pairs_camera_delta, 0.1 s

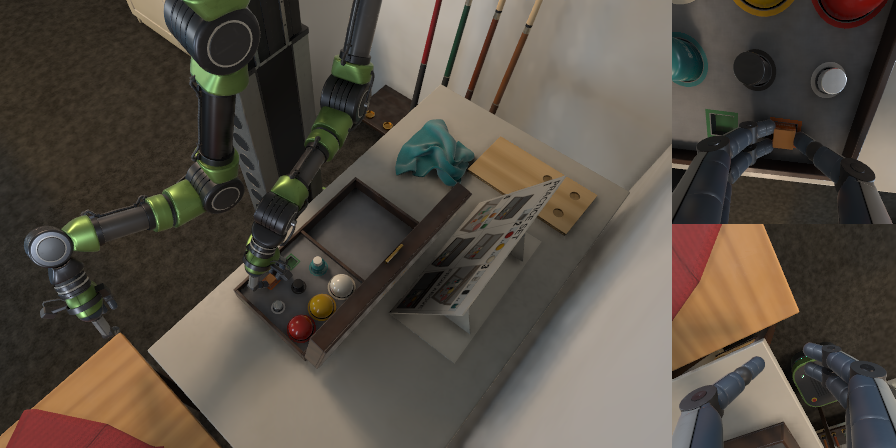R -501 209 1038, 3 51 86, -47 -75 46, 42, tips 0 -30 145, 12 29 146, -12 29 146. L -166 136 1169, 4 49 87, -65 67 -36, 19, tips 0 18 145, 12 -18 146, -12 -18 146. Base. Camera 1120, -3 -50 -86

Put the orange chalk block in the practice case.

R: position x=+0 y=+0 z=+0 grip=+1 thumb thumb_x=+0 thumb_y=-1 thumb_z=+0 index index_x=+0 index_y=+0 index_z=+0 middle middle_x=+0 middle_y=+0 middle_z=+0 | L: position x=+0 y=+1 z=+1 rotation rx=-0.1 ry=+0.0 rz=+0.0 grip=-15 thumb thumb_x=+0 thumb_y=-4 thumb_z=-1 index index_x=+0 index_y=+3 index_z=-1 middle middle_x=+0 middle_y=+4 middle_z=-1 | base forward=+0 left=+0 turn_left=+0.0
